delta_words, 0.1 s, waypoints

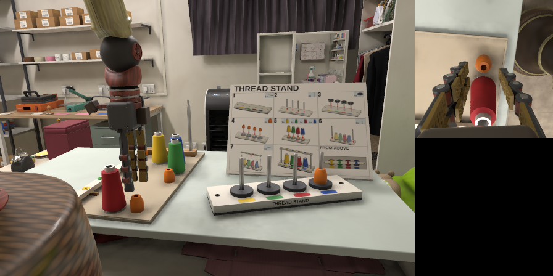R -178 252 631, 0 100 0, -12 0 -99, 47. Base. Camera 1142, -1 25 97, 100 3 0

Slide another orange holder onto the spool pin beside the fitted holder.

R right 0 tipaway 0 B501499500
